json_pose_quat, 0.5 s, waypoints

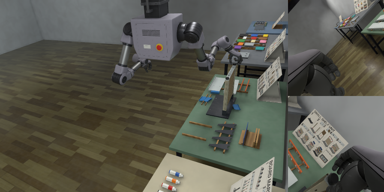R 579 -401 342, -1 1 -100, 35 -94 -1, 36, tips 15 21 125, 23 72 125, 5 72 125, -11 40 66, -27 38 59. L 350 306 295, 26 10 -96, -96 12 -24, 25, tips 15 -27 124, 22 -67 125, 5 -66 125, -11 -40 66, -27 -38 59. Base. Camera -1293 -675 1095, 73 47 -49, 49 -87 -10
{"right": {"position": [0.579, -0.401, 0.342], "rotation": [0.003, -0.984, -0.176, 0.004], "gripper": 0.036, "thumb": [0.015, 0.021, 0.125], "index": [0.023, 0.072, 0.125], "middle": [0.005, 0.072, 0.125], "ring": [-0.011, 0.040, 0.066], "little": [-0.027, 0.038, 0.059]}, "left": {"position": [0.350, 0.306, 0.295], "rotation": [0.130, -0.663, 0.736, -0.048], "gripper": 0.025, "thumb": [0.015, -0.027, 0.124], "index": [0.022, -0.067, 0.125], "middle": [0.005, -0.066, 0.125], "ring": [-0.011, -0.040, 0.066], "little": [-0.027, -0.038, 0.059]}, "base": [0.000, 0.000, 0.000]}

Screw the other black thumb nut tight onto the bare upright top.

{"right": {"position": [0.580, -0.400, 0.342], "rotation": [0.001, -0.783, -0.622, 0.001]}, "left": {"rotation": [0.131, -0.663, 0.736, -0.048]}}
